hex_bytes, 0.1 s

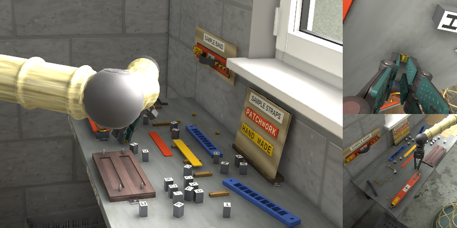R -127 581 1522, -28 92 28, -73 -1 -69, 13. Camera 612, 1 32 95, 100 -4 0

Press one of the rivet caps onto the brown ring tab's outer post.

8117F97F27EE7167E5E91
